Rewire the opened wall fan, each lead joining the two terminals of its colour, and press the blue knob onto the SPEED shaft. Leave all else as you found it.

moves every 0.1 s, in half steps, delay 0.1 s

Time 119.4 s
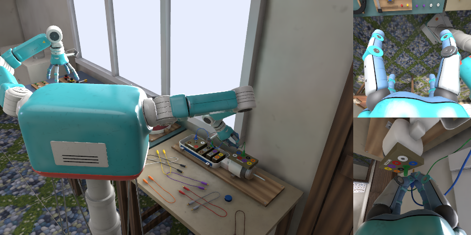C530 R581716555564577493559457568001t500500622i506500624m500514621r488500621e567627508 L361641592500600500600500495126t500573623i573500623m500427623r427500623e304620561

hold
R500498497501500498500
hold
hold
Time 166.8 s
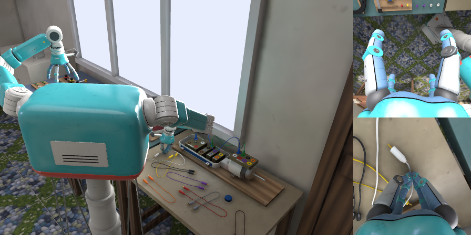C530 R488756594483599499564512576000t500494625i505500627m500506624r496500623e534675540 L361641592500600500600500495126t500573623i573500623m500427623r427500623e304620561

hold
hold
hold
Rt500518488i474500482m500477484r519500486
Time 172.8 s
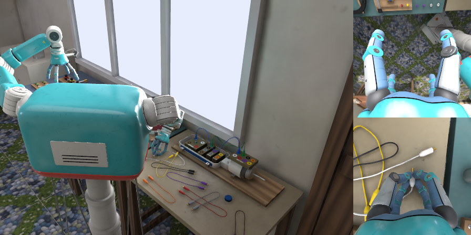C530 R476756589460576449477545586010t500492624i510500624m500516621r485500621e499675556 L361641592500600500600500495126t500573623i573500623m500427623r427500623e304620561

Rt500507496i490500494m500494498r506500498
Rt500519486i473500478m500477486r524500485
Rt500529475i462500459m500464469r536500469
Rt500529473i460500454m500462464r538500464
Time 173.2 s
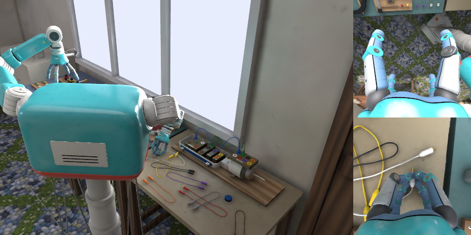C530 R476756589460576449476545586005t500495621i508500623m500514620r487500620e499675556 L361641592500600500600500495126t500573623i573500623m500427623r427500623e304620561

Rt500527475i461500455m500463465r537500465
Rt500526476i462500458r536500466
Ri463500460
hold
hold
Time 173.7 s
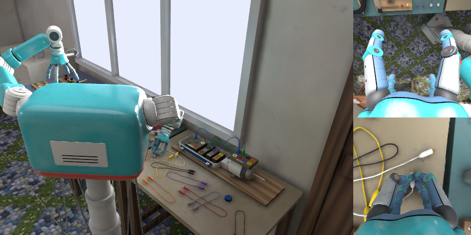C530 R476755589460576449476546586003t500497620i506500621m500514620r488500620e499675556 L361641592500600500600500495126t500573623i573500623m500427623r427500623e304620561

R505492497
R508474497503500497500
R520456499510500495500i463500459r535500467
R527446499515498492500t500521483i467500467m500467473r531501475e603478478
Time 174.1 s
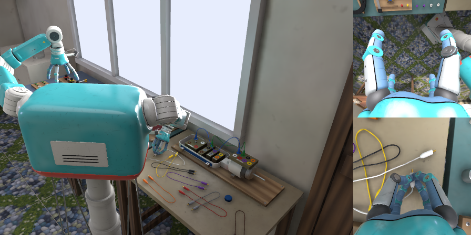C530 R478751589462578451477544587003t500498619i506500621m500514620r488500620e512676552 L361641592500600500600500495126t500573623i573500623m500427623r427500623e304620561

R534444498517498493500t500517487i471500474m500472479r526501481e592470479
R545442500523500488500r526501481
R570438502536498483500r526501481
R587436501545496478500r526501481
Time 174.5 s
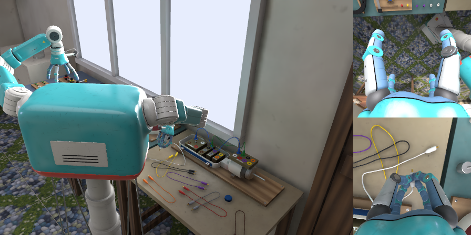C530 R489739590470589466479529594003t500497619i506500621m500514621r488500620e534668546 L361641592500600500600500495126t500573623i573500623m500427623r427500623e304620561

R598438500553496472500r526501481
R602442501557494468500r526501481
R602444501559494466500r526501481
R604446502557494465500r526501481
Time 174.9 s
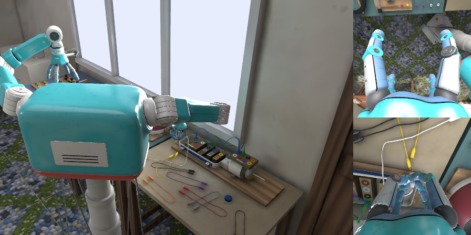C530 R511728591493600505479494597003t500497619i506500621m500514621r488500620e554655531 L361641592500600500600500495126t500573623i573500623m500427623r427500623e304620561

R605448504557494465500r526501481
R603464507555494463500r526501481
R600496513550496464500m500472479r527500480
R584530520543496469500
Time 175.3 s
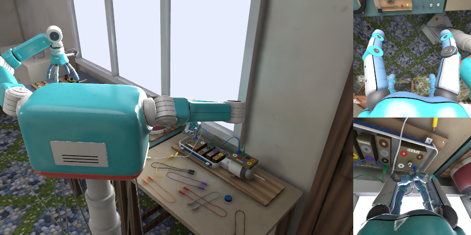C530 R534721594518588543469463588003t500497619i506500621m500514621r488500620e564647517 L361641592500600500600500495126t500573623i573500623m500427623r427500623e304620561

R552564526534498476500t500519485i469500472m500470477r528500478e491554487
R525574529523498483500t500522482i466500466m500467472r532500473e479564506
R513554527t500524479i464500461m500464468r534500468
R509526521t500525477i463500458m500463465r535500466
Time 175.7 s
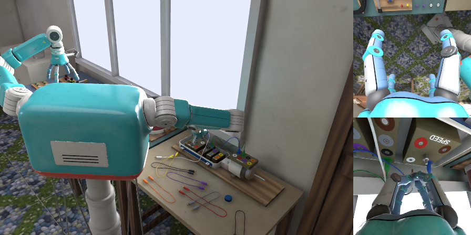C530 R542734600527577558462453580003t500498619i506500621m500514621r488500620e561657516 L361641592500600500600500495126t500573623i573500623m500427623r427500623e304620561

R505506512t500522481i465500465m500466471r532500472
Rt500517487i471500475m500472480r526500481
hold
Ri470500474r526500480
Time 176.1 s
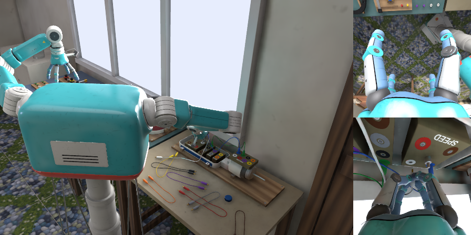C530 R542735602528577558462453580003t500498619i506500621m500514621r488500620e560658517 L361641592500600500600500495126t500573623i573500623m500427623r427500623e304620561

hold
Rm500471479
hold
hold
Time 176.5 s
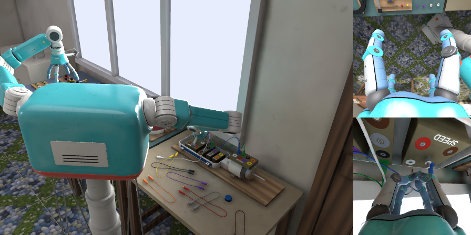C530 R542735602528577558462453580003t500498620i506500621m500514621r488500620e560658517 L361641592500600500600500495126t500573623i573500623m500427623r427500623e304620561

hold
hold
hold
hold
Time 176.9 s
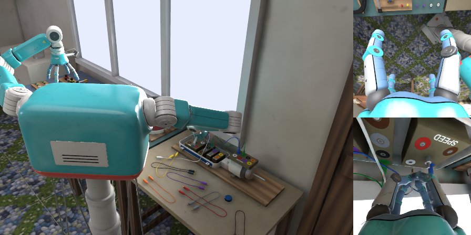C530 R542735602528577558462453580003t500498620i506500621m500514621r488500620e560658517 L361641592500600500600500495126t500573623i573500623m500427623r427500623e304620561

hold
R501500496493500502500
R502502491488500505500
R504502493488498505500
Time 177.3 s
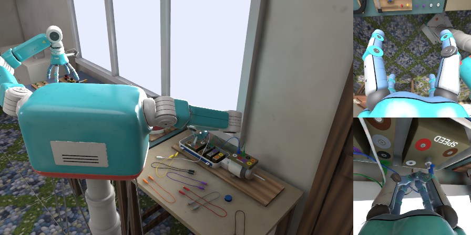C530 R543736601526580555463456582003t500498620i506500621m500514621r488500620e560657518 L361641592500600500600500495126t500573623i573500623m500427623r427500623e304620561

R501504496490498505500
R500506497
R500510497497500500500
R500510497
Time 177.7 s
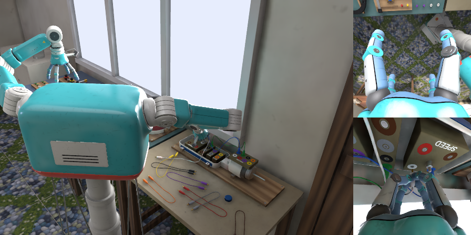C530 R543738600524583551463460584003t500498620i506500621m500514621r488500620e560657519 L361641592500600500600500495126t500573623i573500623m500427623r427500623e304620561

R498508499
R498506499
R501506498
R501506498t500519485i469500472m500470477r528500478
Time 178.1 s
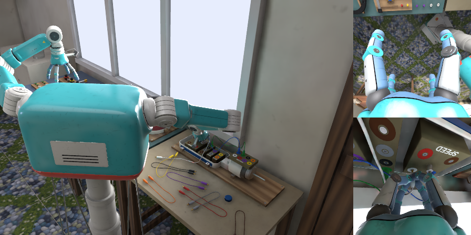C530 R543739601525583551463460584003t500498620i506500621m500514621r488500620e559658519 L361641592500600500600500495126t500573623i573500623m500427623r427500623e304620561

Rt500521482i466500466m500466472r531500473
Rt500524479i463500461m500464467r534500469
Rt500525477i463500458m500463465r535500466
hold
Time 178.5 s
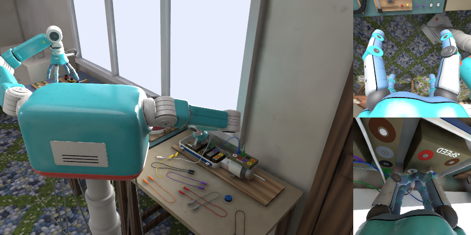C530 R543740600525583551463460584003t500498619i506500621m500514621r488500620e559658519 L361641592500600500600500495126t500573623i573500623m500427623r427500623e304620561

hold
hold
R500502500502502501500
R500506500
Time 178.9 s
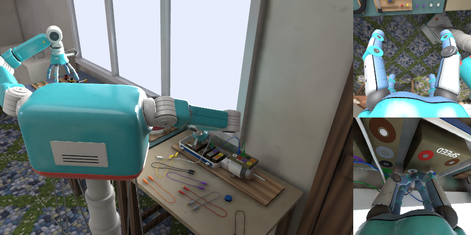C530 R543740600525582551463459584003t500498619i506500621m500514621r488500620e559659519 L361641592500600500600500495126t500573623i573500623m500427623r427500623e304620561

R498510499
R500514500
R500520500
R500520500
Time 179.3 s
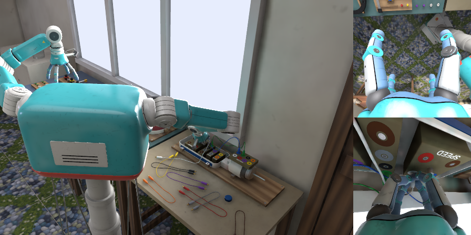C530 R543741600525582552463459583003t500498619i506500621m500514621r488500620e559660519 L361641592500600500600500495126t500573623i573500623m500427623r427500623e304620561

R500520497
R500524500
R500526500
Ri463500459
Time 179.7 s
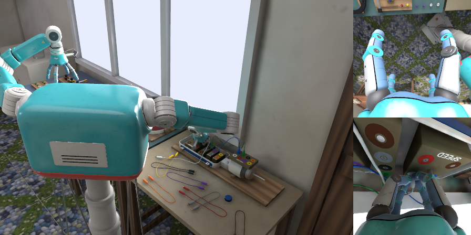C530 R543741600525581552463458583003t500498619i506500621m500514621r488500620e558661519 L361641591501600501600499495126t500573623i573500623m500427623r427500623e304620561

R500526500t500524478
hold
hold
R500514500
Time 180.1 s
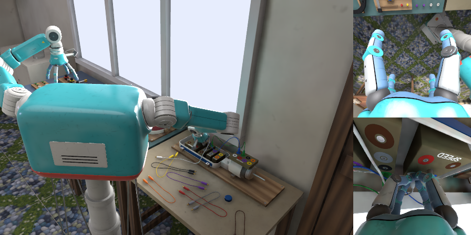C530 R543742600525581552463458583003t500498619i506500621m500514621r488500620e558661519 L361641591501600501600499495126t500573623i573500623m500427623r427500623e304620561

R501502498
R501498498
R498494499
hold
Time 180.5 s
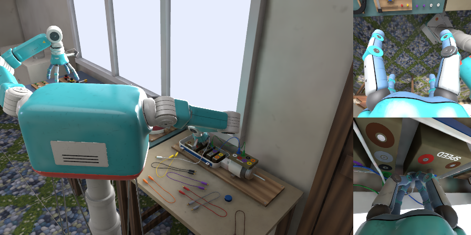C530 R543741600525582551464459584002t500498619i506500621m500514621r488500620e559660518 L361641592500600500600500495126t500573623i573500623m500427623r427500623e304620561

Ri463500460m500463466r535500467
R500496500t500516486i471500473m500470477r528500478
R500498500t500498499i492500493m500487494r510500495
Rt500485503i510500501m500502501r495500502
Rt500484504i512500502m500504502r492500503
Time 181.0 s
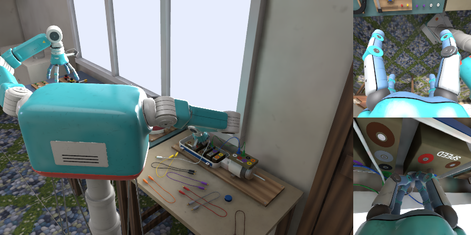C530 R543741601525582551464459584005t500496619i507500621m500515621r488500620e559660519 L361641592500600500600500495126t500573623i573500623m500427623r427500623e304620561

Rm500504502r492500503
Rm500503502r493500503
Rm500502501
Rt500497501m500500499
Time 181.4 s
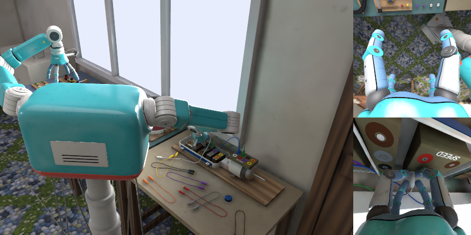C530 R543741601524582551464459584022t500484622i517500623m500519624r481500623e559660519 L361641592500600500600500495126t500573623i573500623m500427623r427500623e304620561

R501496496t500496501m500499499
R498486490t500496502
R489470482i501500500
R468452473495500503500t500500501r498500500
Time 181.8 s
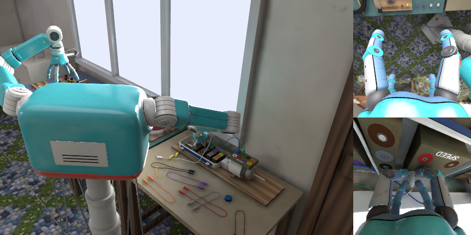C530 R542740599525582551464459584025t500480623i518500623m500519623r480500624e560658517 L361641592500600500600500495126t500573623i573500623m500427623r427500623e304620561

R444440464488500505500t500501500r499500500
R417446468478500510500r502500499e500472524
R399460473471500515500t500501499
R389474481464500517500
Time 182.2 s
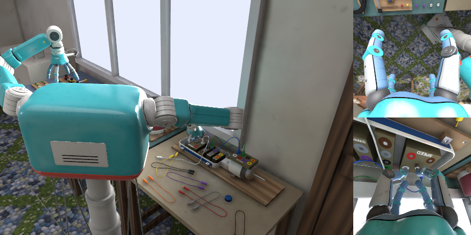C530 R528729593520589541466467588024t500481624i519500623m500519623r480500624e560653522 L361641592500600500600500495126t500573623i573500623m500427623r427500623e304620561

R388482485462500517500
R387484487463500518500
R390486487464500517500
R396490486468500515500
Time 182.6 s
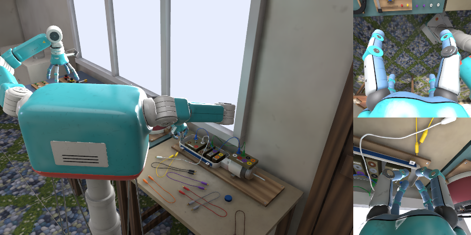C530 R504726589508598516469487594024t500481623i519500623m500519623r481500623e551657535 L361641592500600500600500495126t500573623i573500623m500427623r427500623e304620561

R406490490475500513500
R430492492485500508500
R457494495e475504523
R481496494
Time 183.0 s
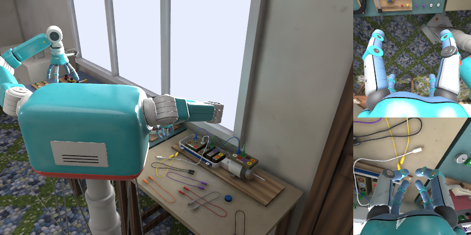C530 R486725587500600500469500595024t500481623i519500623m500519623r481500623e542660543 L361641592500600500600500495126t500573623i573500623m500427623r427500623e304620561

hold
hold
hold
R500488497500502503500
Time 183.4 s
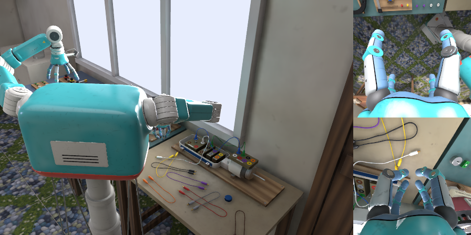C530 R485724587500600500469500595024t500481623i519500623m500519623r481500623e542660543 L361641592500600500600500495126t500573623i573500623m500427623r427500623e304620561

R497480495500510506500
R494498492501528517500
R492522488501544527500
R495534488498552533500
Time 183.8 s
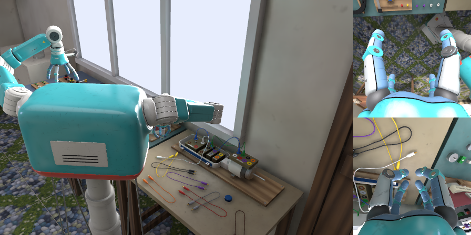C530 R483725585489599502488497599024t500481623i519500623m500519623r481500623e545663539 L361641592500600500600500495126t500573623i573500623m500427623r427500623e304620561

R495532490497556537500t500497500i503500500m500503500r498500500
R495532493493558539500
R497532492487556539500
R498532493484554539500
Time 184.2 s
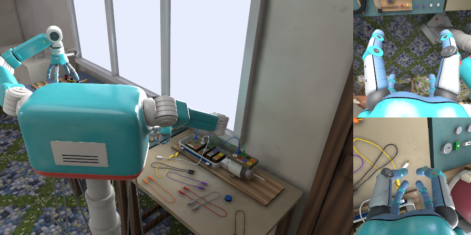C530 R482732584464593506529505596029t500479623i521500623m500521623r479500623e548671527 L361641592500600500600500495126t500573623i573500623m500427623r427500623e304620561

R498532493482552540500r499500500
R497534495479550540500
R497536495476548540500
R498538496474542539500
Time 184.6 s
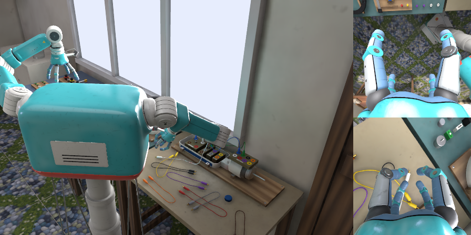C530 R480740583441580511557532576029t500478623i522500623m500522623r478500623e548679517 L361641592500600500600500495126t500573623i573500623m500427623r427500623e304620561

R501540496476536534500
R500538497484522521500
R498532499
R498518499
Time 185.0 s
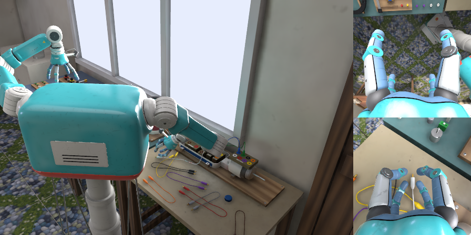C530 R480748583430571513562550560029t500478623i522500623m500522623r478500623e544685513 L361641592500600500600500495126t500573623i573500623m500427623r427500623e304620561

hold
hold
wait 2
R503506500
R506516500
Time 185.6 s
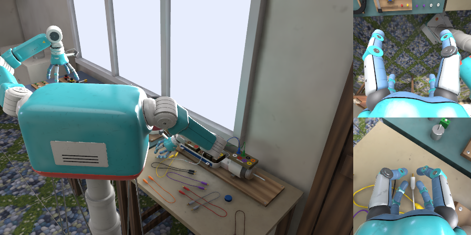C530 R480749583431571513562550561029t500478623i522500623m500522623r478500623e543686513 L361641592500600500600500495126t500573623i573500623m500427623r427500623e304620561

R506526500
R503530500
R503526500
R501516498
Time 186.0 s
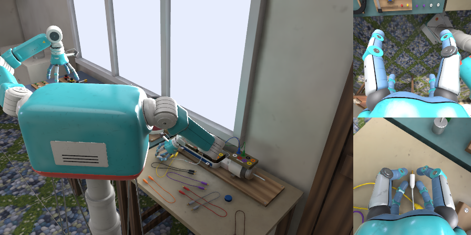C530 R481755583430571513562550561029t500478623i522500623m500521623r480500623e541688514 L361641592500600500600500495126t500573623i573500623m500427623r427500623e304620561

R501512498t500504500i496500500m500498501r502500501
Ri495500500m500498501r502500501
Rt500505500m500499502r501500502
Rt500505500i495500500m500504502r496500502
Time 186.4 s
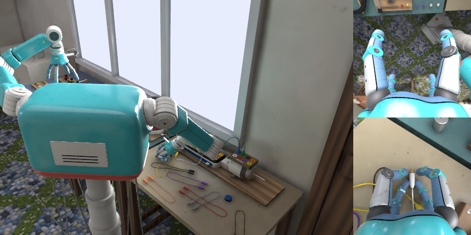C530 R481756583431571513562550561021t500482623i519500623m500516622r485500622e540688514 L361641592500600500600500495126t500573623i573500623m500427623r427500623e304620561

Rt500505500i495500500
R498508496t500505500i495500500m500505501r495500501
Rt500505500i495500500
Rt500505500i495500500
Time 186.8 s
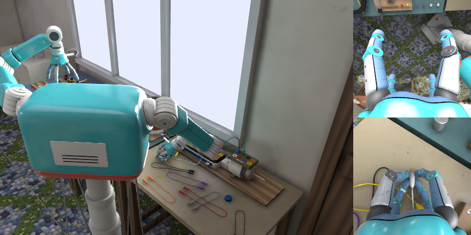C530 R481756583431571513562550561015t500488623i513500623m500516621r485500622e540688514 L361641592500600500600500495126t500573623i573500623m500427623r427500623e304620561

Rt500505500i495500500
Rt500505500i494500500
Rt500505500i494500500
Rt500505500i494500499
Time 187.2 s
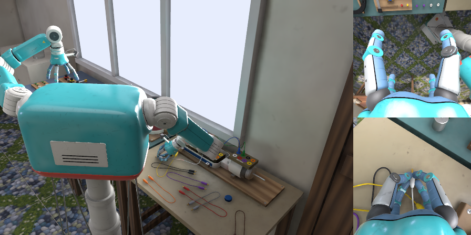C530 R481756583431571513562550561009t500493623i509500624m500516621r485500621e540688514 L361641592500600500600500495126t500573623i573500623m500427623r427500623e304620561

Rt500503500i491500501
Rt500501499i491500500
Rt500510494i485500491m500494498r507500498
Rt500510495i487500490m500494498r506500498
